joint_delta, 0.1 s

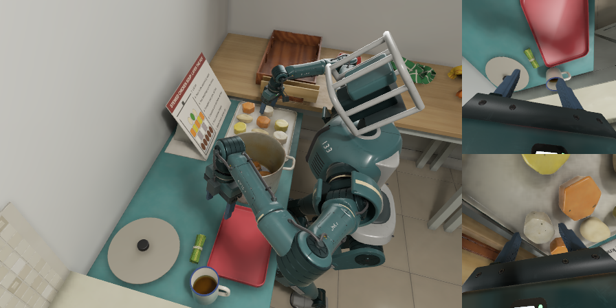R joints 102 92 -107 120 -102 80 -122, 365 -437 45, 16 -9 -98, 49 87 0, 76. L joints 142 58 -121 114 109 -97 103, 396 300 236, 10 15 -98, -81 58 1, 74. Torso joints 261. Base. Camera 252 782 985, 16 -67 -73, -97 -26 3

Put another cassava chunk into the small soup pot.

R491500494500491485503497 B500500500
